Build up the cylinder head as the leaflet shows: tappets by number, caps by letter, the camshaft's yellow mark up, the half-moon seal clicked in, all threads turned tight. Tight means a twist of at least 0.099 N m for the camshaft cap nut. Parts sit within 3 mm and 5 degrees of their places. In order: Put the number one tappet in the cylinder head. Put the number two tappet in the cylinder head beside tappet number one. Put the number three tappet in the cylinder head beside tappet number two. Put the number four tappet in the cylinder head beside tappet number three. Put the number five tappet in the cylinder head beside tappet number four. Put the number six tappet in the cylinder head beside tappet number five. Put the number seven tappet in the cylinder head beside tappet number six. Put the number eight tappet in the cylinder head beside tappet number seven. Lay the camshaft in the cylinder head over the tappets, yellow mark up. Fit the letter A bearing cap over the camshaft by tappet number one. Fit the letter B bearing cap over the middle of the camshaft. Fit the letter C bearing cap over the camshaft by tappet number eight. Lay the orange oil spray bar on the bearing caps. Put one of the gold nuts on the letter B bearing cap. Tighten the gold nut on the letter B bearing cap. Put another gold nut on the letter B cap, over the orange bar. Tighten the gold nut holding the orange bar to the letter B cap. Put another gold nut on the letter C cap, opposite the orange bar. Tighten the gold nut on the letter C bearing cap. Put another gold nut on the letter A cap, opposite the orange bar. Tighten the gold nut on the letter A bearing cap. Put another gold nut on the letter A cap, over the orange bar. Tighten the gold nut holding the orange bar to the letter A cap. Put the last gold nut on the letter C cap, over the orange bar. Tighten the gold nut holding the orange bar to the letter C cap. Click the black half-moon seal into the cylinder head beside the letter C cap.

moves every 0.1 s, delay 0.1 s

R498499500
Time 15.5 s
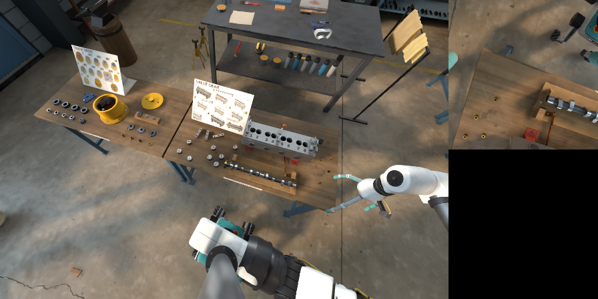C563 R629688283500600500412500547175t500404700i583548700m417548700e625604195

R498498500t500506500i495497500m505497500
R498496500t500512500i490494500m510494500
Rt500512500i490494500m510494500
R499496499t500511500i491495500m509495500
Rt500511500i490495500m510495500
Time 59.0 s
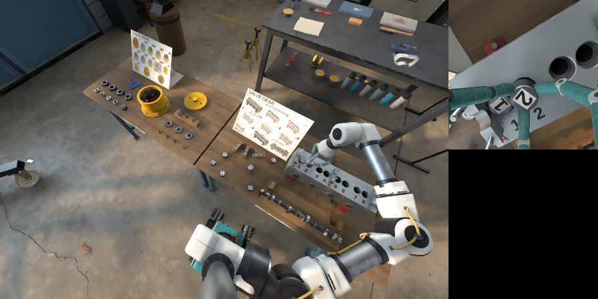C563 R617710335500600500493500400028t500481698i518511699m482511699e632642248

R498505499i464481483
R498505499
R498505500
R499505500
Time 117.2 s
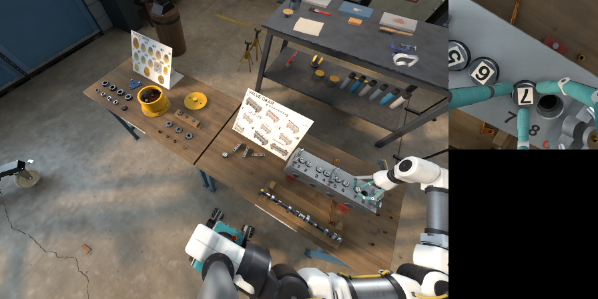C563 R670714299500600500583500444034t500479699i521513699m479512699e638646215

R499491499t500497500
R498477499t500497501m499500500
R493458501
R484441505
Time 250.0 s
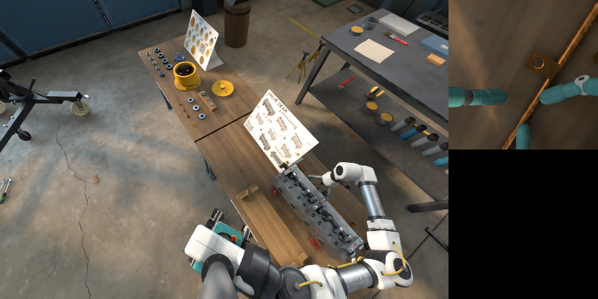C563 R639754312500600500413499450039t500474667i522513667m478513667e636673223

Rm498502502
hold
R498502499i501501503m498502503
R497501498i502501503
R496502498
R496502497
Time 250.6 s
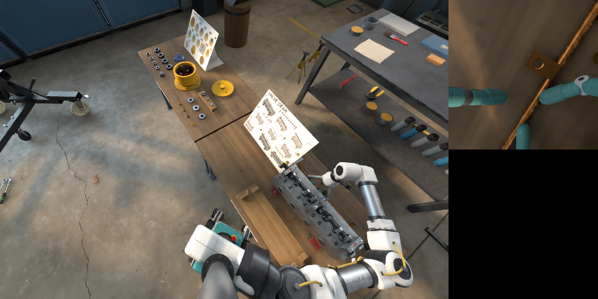C563 R639754312500600500413499450039t500474667i522513667m478513667e636673223

R495502497
hold
R496501497m497502502
R496501497
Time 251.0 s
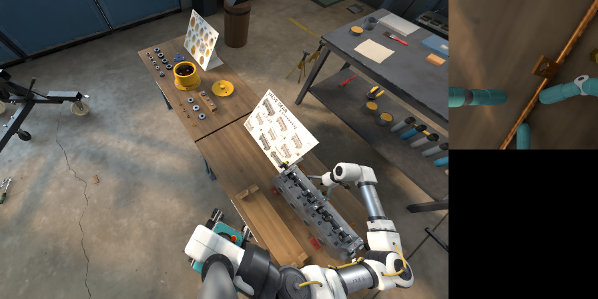C563 R638754311500600500413500450039t500474667i522513668m478513668e636673223

Ri503501502
R497500499i501500499m501499499
Ri499499498m502498498
hold
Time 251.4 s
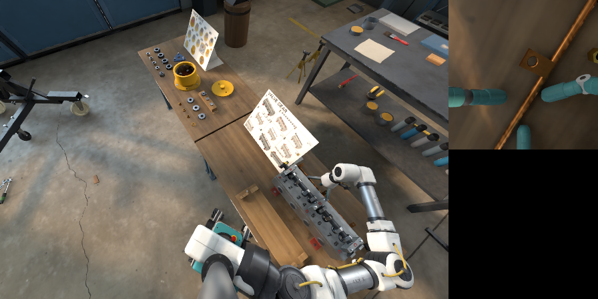C563 R637754310500600499413499450043t500474667i525514669m475515669e636673222

hold
R499496500
R499493500
R502491502
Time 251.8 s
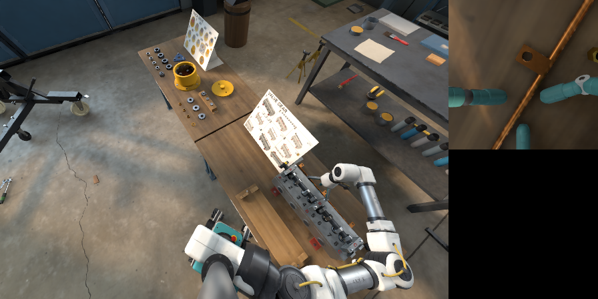C563 R637755310500600499413499450040t500474667i523513668m477513667e636673222

R506492503501500499500
R509495505
R510498506
R507500505
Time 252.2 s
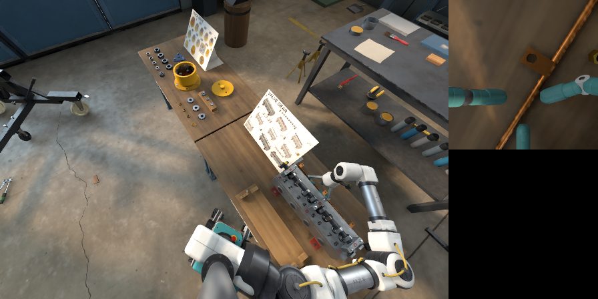C563 R639752311500600500413500450040t500474667i523513668m477513667e636672222

hold
hold
hold
hold
R499500499
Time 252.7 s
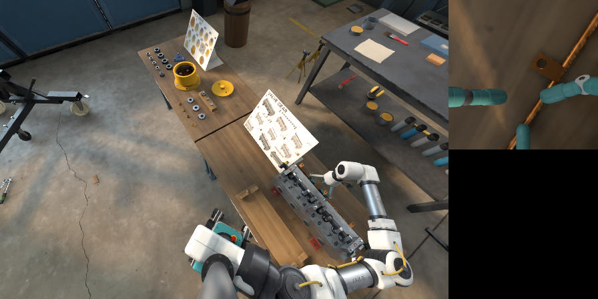C563 R641753312500600500413500450040t500474667i523513668m477513667e636672224

R498502499
R498503499
R498503499
R499502500
R499502500
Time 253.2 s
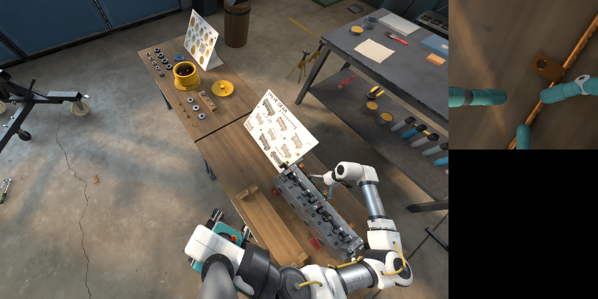C563 R641754312500600500413501450040t500474667i523513667m477513667e636673224

hold
R498502499
R497501498
R496502498m499501501
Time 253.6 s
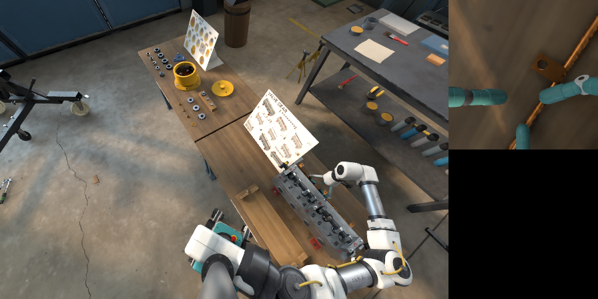C563 R641754313500600500413500450039t500474667i523512666m478513666e636673224

R496502498i500501502m499501502
R496502498
R496502498i500502502
R497502498
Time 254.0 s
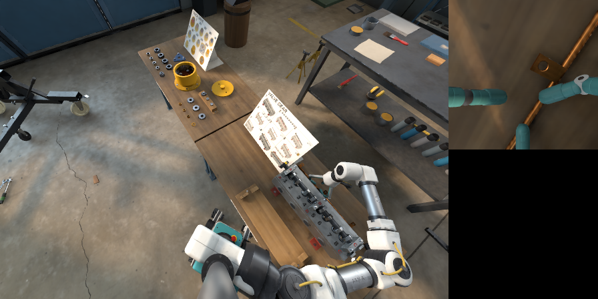C563 R640754312500600500413500450039t500474667i523512666m478512666e636673224

Ri501502503m499502503
Ri501503503
hold
hold
